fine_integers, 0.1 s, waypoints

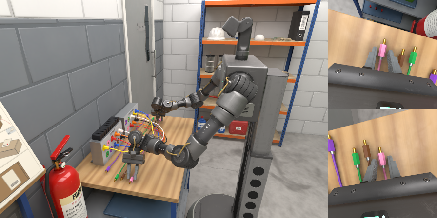R 569 -345 19, 1 -47 -88, -100 -2 0, 27. L 556 345 19, -1 47 -88, 100 2 0, 27. Base. Camera 211 1126 771, 20 -90 -40, -98 -21 0
56915,-34518,1927,19670,-19321,4873,2687,55555,34512,1915,-19285,-19693,-4826,2668,0,0,0

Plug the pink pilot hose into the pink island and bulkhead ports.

56950,-34494,1837,19678,-19333,4912,2687,55556,34522,1765,-19297,-19713,-4866,2668,-25,0,-3
